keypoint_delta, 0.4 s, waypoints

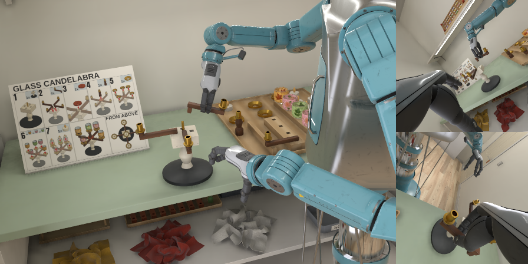R -12 566 1326, -18 97 14, -22 11 -97, 8, tips 13 34 124, 17 56 126, 4 57 125. L 30 590 949, -31 84 44, 49 54 -68, 96, tips 15 12 123, 21 -106 124, 4 -106 125. Base. Camera 763, -3 44 90, 100 8 0

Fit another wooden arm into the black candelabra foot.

R503508468489497496504498512t503526490i503480491m500493497 L500500500
